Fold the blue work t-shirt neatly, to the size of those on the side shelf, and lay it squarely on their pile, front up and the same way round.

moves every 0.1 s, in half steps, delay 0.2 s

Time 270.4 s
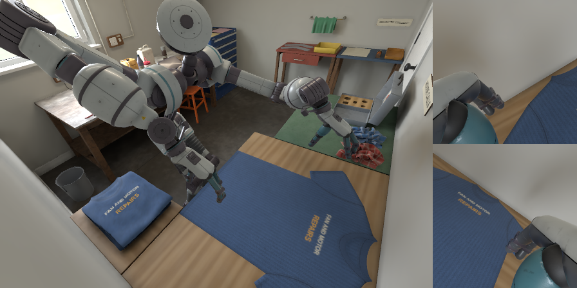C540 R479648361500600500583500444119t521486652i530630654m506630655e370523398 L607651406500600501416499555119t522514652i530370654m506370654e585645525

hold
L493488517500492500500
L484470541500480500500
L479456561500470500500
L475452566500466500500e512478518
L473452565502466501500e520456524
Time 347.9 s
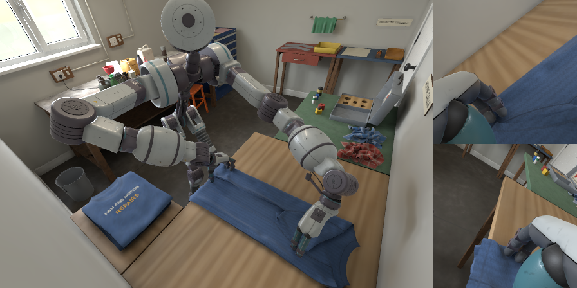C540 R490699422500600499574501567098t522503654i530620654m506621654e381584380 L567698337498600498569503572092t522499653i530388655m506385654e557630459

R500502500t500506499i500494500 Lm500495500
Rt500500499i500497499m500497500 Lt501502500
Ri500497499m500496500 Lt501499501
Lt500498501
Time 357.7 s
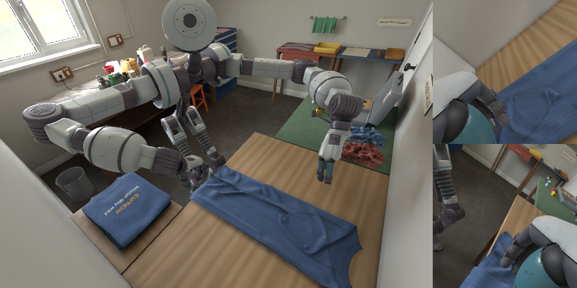C540 R463672390501600501558499581054t521521653i529596655m506596654e347592393 L594656379511599492551501586050t522477653i530407654m506407654e608611517

R453500514500506500500 L450500486500506500500 B512500516
R448500516500506500500 L444500486499506502500 B514500516
R445500518500508500500 L442500486499508502500 B515499517
R443500517500508500500 L440502483500508500500e492494475 B515499518
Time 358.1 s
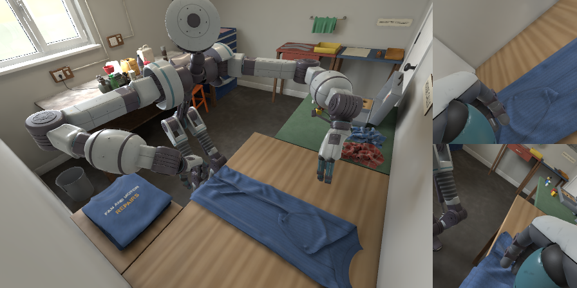C540 R463672390501600501558499581054t521521653i529596655m506596654e345599393 L594656380512599492551501586050t522477653i530407654m506407654e611611517

R441502517501508502500 L438500483500508500500 B515500519
R439500518502508501500 L436498484500508500500 B515500520
R440500521500508500500e443556563 L437500487500508500500 B516500520
R441500519500508500500e447552564 L438502485500508500500 B516500520
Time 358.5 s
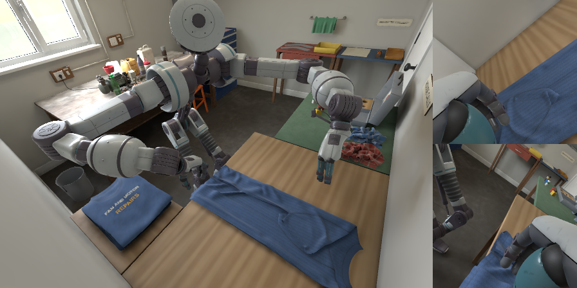C540 R463672390501600501559499581054t521521653i529596655m506595654e344611394 L594656379512599491551501586050t522477653i530407654m506407654e614610517

R441500519501506502500e449552563 L438500483501508502500 B516500519
R443500517499506502500 L438502483501508502500 B515500518
R446500516499506502500 L442500486500508500500 B514499518
R448500516501508502500 L444500486500506500500 B513499517
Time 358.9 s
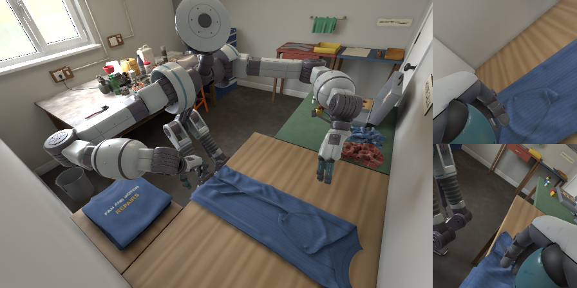C540 R463672390501600501558499581054t521521653i529596655m506596654e344623397 L594656379511599492551501586050t522477653i530407654m506407654e618611516

R450500515502506501500 L449498488500506500500e493494479 B512500516
R454500514500506500500 L453500489500506500500e495492482 B512500514
R461500514 L459498491500506500500 B511500513
R466500511499504502500 L463502492 B509500511
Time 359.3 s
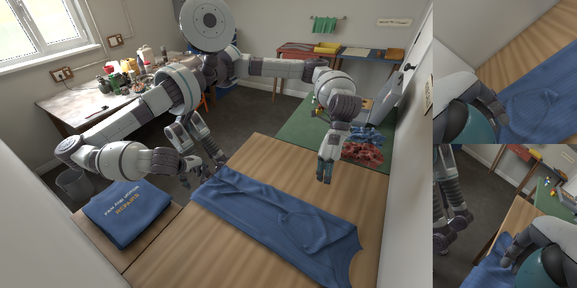C540 R463672390501600501558498581054t521521653i529596655m506595654e347633400 L594656379512599492551501586050t522477653i530407654m506407654e621611516

R473500507499504502500 L469500491500504500500 B507500510
R477500508502504501500 L477500494 B506500508
R481500507 L483498495 B505500506
R489500503500502500500 L488500497499502502500
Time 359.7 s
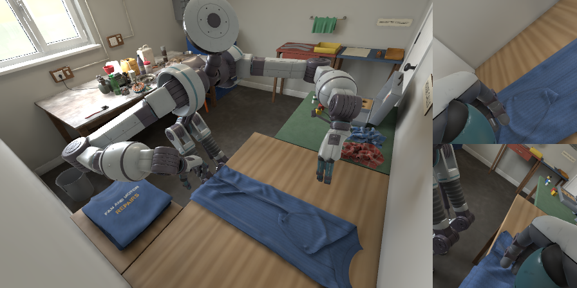C540 R463672390501600500558499581054t521521653i529596655m506596654e349638403 L594656380512599492551501586050t522477653i530407654m506407654e624610516

hold
L498500499500500500500
hold
hold
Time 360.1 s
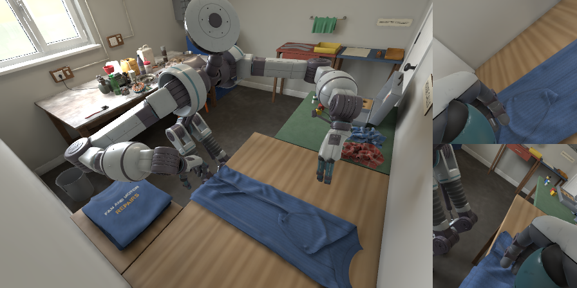C540 R463672390501600501559499581054t521521653i529596655m506596654e350640405 L594657379511599492551501586050t522477653i530407654m506407654e624610515

hold
L490500506
Ri500499500 L476500512
R498500501 L461498520501502502500
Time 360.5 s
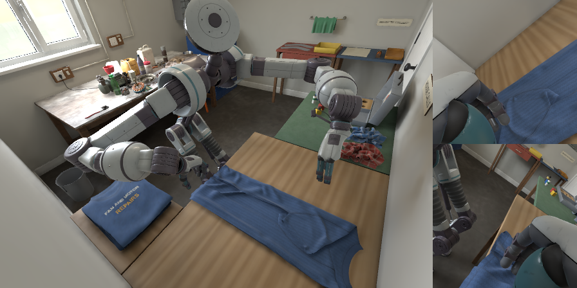C540 R463672390501600501559499581054t521521653i529596655m506596654e350640405 L593656379511599492551501586050t522477653i530407654m506407654e624610515

Rt500501500m500499500 L449498525i500501500
R498502499 L435498532501502502500t500497500e504490514
R498504499i500499500 L425500537501502502500t500499500e503488511
R496502499 L420500542503502503500t500497500m500501500e503490511
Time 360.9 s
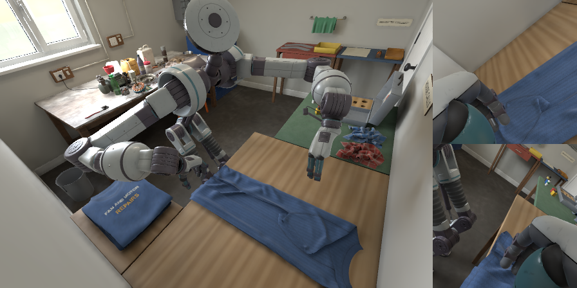C540 R463672390501600501559499581053t521521653i529595655m506595654e350640405 L585656384510599492552501586050t522477653i530407654m506407654e625610517

R496502499t500501500m500499501 L418498541503502503500t500501500e503494511
L420500542503502503500t500498500i500501500e502496507
R498502499i500499500m500499500 L420502540503502505500t500501500e501496504
R498502499 L420506540503502505500e500498500
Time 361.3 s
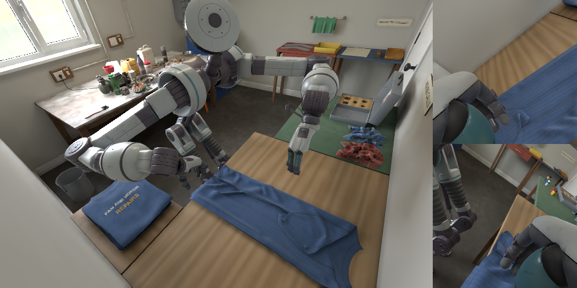C540 R462673390501600501559499581052t522522653i529594655m506594655e349641405 L568656392509599494553501585047t522475653i530408654m506408654e626608520

R498502499m500499500 L420506540503504503500e499498496
R498502499t500501500 L420508542503504503500e499502496
R498502499i501499500m500499500 L420508540e498502493
R498504499t500501500 L422512540503502505500e497504489
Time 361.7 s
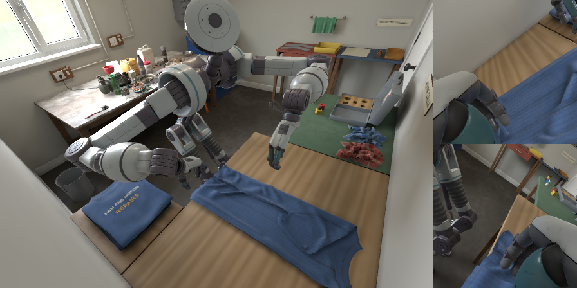C540 R462673390501600501559499581051t522522653i529593655m506593655e349641406 L552657401507600495554500584047t522476653i530409654m506408654e626607520

R496502499t500501500i500499500 L422516540503502505500t500499500m500501500e494508484
R496502499 L425516539503502503500t500497500i500501500e495510482
Rt500501500i500499500m500499500 L422516540503502503500t500499500i500500501e495510480
R498504501 L424524541503502505500t500497500i500502500e492514477
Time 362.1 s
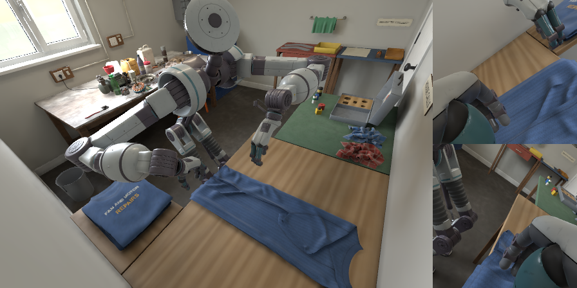C540 R461674390501600501559499581049t522523653i530592655m506593655e349641407 L536660410505600496555500583047t522476653i530409654m506408654e625608518

Rt500502500i500499500m500499500 L424524541501504502500t500494499i500504499m500502500
R498502499 L427524540501504502500t500501501i500501500m500500501
Rt500501500i500499500 L425528539503502503500t500503500i500499500
R496502499m500499500 L425530539503502505500
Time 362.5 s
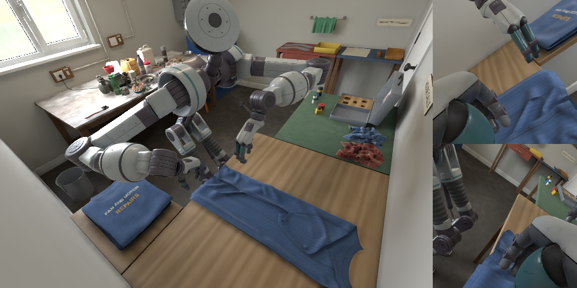C540 R461674390501600501559499581047t522524654i530591655m506592655e349641407 L520664418503600498557500582040t522471653i530412654m506410654e624611513

Rt500501500i500499500 L427530540t500501500i500499500m500501500e485528465
R498502499 L436526536501502502500
L448520529
R498502499 L461516522501502502500
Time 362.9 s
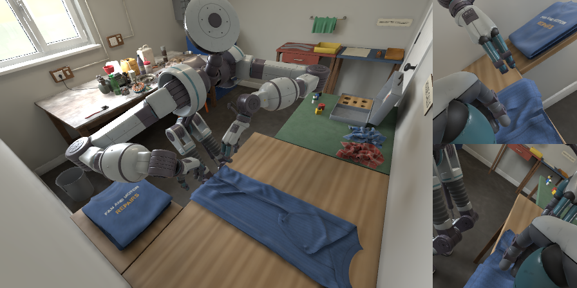C540 R460675390501600501559499581045t522525654i530590655m506591655e348642408 L505671427501600499558500582045t522475653i530410654m506409655e621617506

L473514515
L485508510
hold
hold
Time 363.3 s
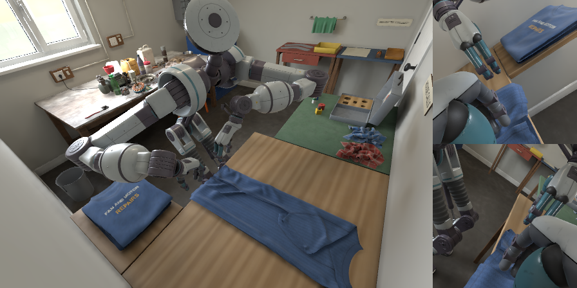C540 R460675390501600501559499581044t522526654i530590655m506591655e348642408 L497674431500600500558500581044t522475653i530410654m506410655e618621501

hold
R500508500 L501506498
R500516500502500501500 L500516500
R500526500502500499500 L499526502498500501500
R500534500502500499500 L501534502497500503500
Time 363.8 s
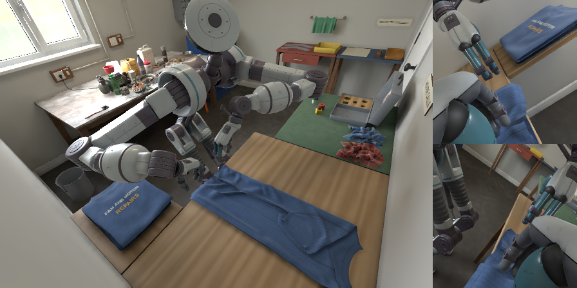C540 R460676390501600501559499581044t522526654i530590655m506591655e348642408 L497675431500600500558500581044t522475653i530410654m506410655e618622501

R499544502503500497500 L501544502497500503500e501536519
R500550500503500497500 L501552502495500503500e498540520
R499554498503500497500 L501556502495500503500
R498554499502500499500 L503554503495500503500
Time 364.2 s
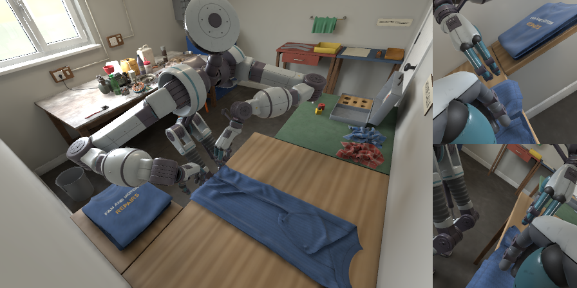C540 R460684390502600503559496581044t522526654i530590655m506591655e348643410 L497683431498600498558503581044t522475653i530410654m506410655e618628504

R500546500503500497500 L501548502495500503500
R500538500e499502504 L501540504495500503500
R498530499502500499500 L501530502
R498522499 L502522501498500501500
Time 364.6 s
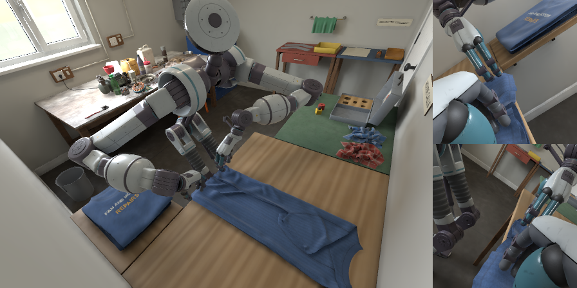C540 R460694390504600506558493581044t522526654i530590655m506591655e347645412 L498693432496600495558507581044t522475653i530410654m506410655e617638509

R500516500 L500514500
R500512500 L500514500
R500510500 L500510500
R500508500 L500510500
